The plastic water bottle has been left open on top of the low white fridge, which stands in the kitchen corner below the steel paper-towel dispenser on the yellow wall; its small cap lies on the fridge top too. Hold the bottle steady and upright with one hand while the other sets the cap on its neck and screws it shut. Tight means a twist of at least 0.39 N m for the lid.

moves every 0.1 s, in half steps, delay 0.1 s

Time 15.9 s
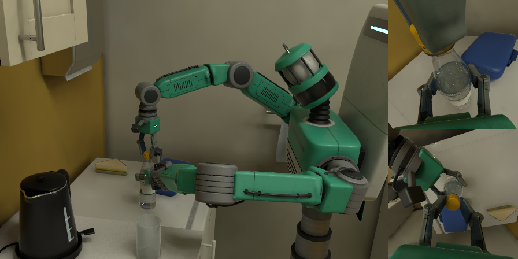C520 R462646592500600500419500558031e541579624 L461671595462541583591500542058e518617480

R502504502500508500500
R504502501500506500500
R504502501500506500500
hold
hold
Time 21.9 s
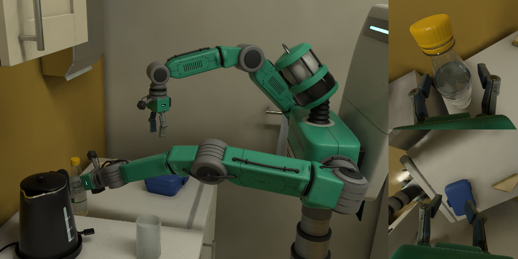C520 R469632608500600500438500579048e551565631 L400670575423541549553500585092e517619517

L536488475
L549476469
L566466462500500498500
L581456455
L576456458500502500500
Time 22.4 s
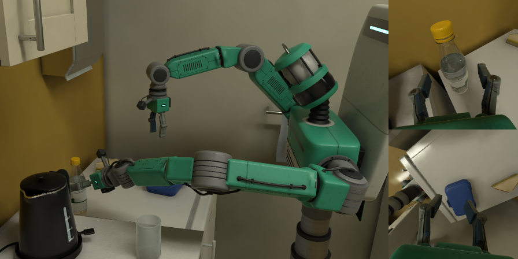C520 R469632608500600500438500579048e551565631 L412665567423542547553500585092e516616493

L558468470
L534486484
hold
hold
L503498504
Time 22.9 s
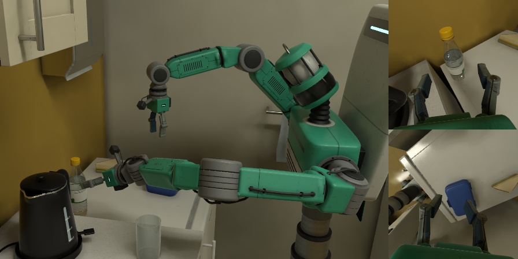C520 R469632607500600500438500579048e551565631 L421660561423542548553500585092e520612476

hold
hold
hold
hold
hold
hold
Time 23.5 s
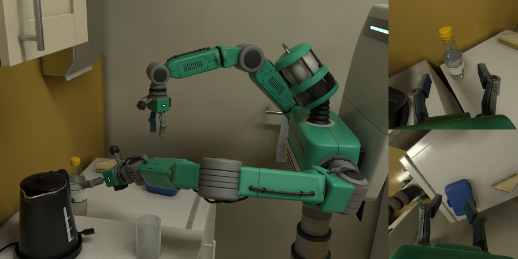C520 R469632607500600500438500579049e551565632 L421660561423542548553500585092e520612476

hold
hold
hold
hold
hold
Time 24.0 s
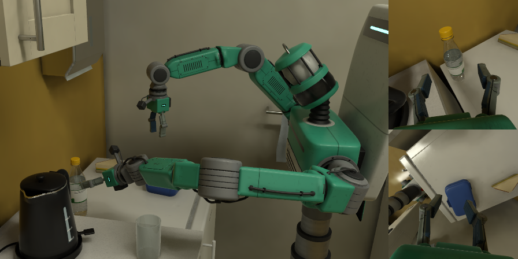C520 R469632607500600500438500579049e551565631 L421660561423542548553500585092e520612476

hold
hold
hold
hold
hold
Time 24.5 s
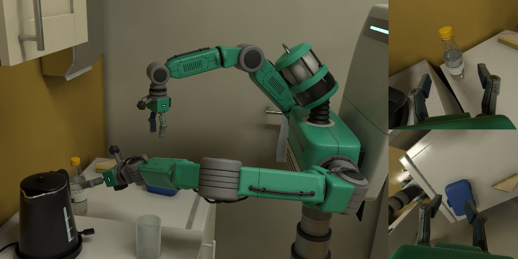C520 R469632607500600500438500579049e551565631 L421660561423542548553500585092e520612476

done
